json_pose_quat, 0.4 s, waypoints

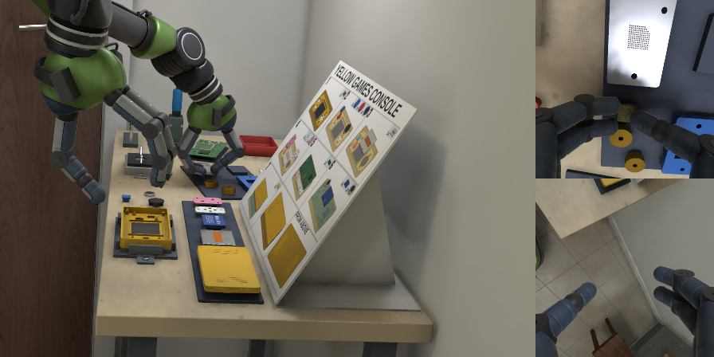R 455 -121 189, 44 10 -89, 90 -3 44, 59, tips 0 -38 145, 12 38 147, -12 38 147. L 368 554 19, 0 1 -100, 87 50 1, 9, tips 0 13 129, 12 -13 130, -12 -13 130. Base. Camera 761 -966 443, -17 95 -26, 97 20 9
{"right": {"position": [0.455, -0.121, 0.189], "rotation": [0.123, 0.691, 0.685, 0.195], "gripper": 0.059, "thumb": [0.000, -0.038, 0.145], "index": [0.012, 0.038, 0.147], "middle": [-0.012, 0.038, 0.147]}, "left": {"position": [0.368, 0.554, 0.019], "rotation": [0.000, -0.500, -0.866, -0.003], "gripper": 0.009, "thumb": [0.000, 0.013, 0.129], "index": [0.012, -0.013, 0.130], "middle": [-0.012, -0.013, 0.130]}, "base": [0.000, 0.000, 0.000]}

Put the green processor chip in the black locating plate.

{"right": {"thumb": [0.000, -0.039, 0.145], "index": [0.012, 0.039, 0.146], "middle": [-0.012, 0.039, 0.146]}, "left": {"position": [0.316, 0.568, 0.049], "rotation": [-0.002, -0.528, -0.849, 0.000], "gripper": 0.000, "thumb": [0.000, 0.012, 0.128], "index": [0.012, -0.011, 0.130], "middle": [-0.012, -0.012, 0.130]}}
